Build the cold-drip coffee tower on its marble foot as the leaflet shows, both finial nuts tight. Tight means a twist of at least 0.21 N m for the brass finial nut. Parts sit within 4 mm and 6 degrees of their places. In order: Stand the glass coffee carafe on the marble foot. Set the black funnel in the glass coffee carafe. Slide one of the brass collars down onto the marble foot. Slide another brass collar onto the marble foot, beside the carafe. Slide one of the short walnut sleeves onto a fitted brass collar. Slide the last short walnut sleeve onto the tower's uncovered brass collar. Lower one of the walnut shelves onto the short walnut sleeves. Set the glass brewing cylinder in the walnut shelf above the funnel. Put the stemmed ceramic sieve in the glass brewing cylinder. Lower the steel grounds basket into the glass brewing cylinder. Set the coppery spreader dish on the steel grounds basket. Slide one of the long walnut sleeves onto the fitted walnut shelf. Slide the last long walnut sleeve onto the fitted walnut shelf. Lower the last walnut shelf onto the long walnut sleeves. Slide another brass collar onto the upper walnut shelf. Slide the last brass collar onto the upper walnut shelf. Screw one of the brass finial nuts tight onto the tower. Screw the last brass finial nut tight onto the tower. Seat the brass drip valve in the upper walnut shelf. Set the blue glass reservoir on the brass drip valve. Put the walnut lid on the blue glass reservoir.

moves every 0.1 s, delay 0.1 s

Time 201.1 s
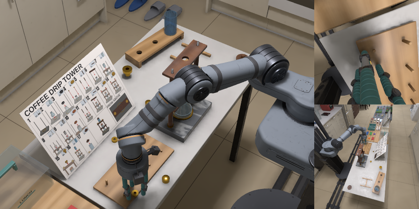C548 R483839452500600500402500518044e528734477

hold
hold
R500501500500500500476
hold
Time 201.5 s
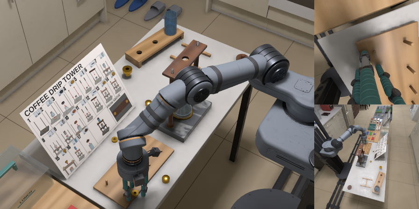C548 R483840452499600500402499518044e528735476

hold
hold
hold
R500500500499500500495
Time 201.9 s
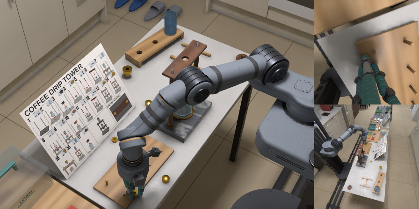C548 R483840451499600500402499518023e528735476

R500499500
R500494500
R500489500
R500486500
